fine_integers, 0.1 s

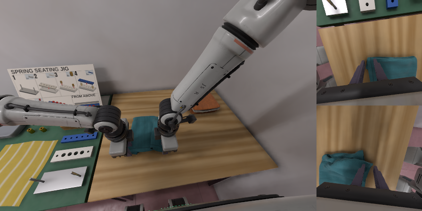R 345 -62 801, 3 1 -100, -100 -1 -3, 32. L 359 102 791, 7 -2 -100, 100 1 7, 33. Base. Head -7 46. Camera 150 -9 1283, 69 -8 -72, -12 -99 0
34506,-6225,80111,-22091,21896,-187,3234,35935,10177,79053,21671,21919,534,3254,0,0,0,-1205,8001

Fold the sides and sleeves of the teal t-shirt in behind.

34496,-6215,80157,-22105,21876,-164,3234,35824,10209,78460,21662,21915,527,3254,-3,-5,-2,-1200,7999
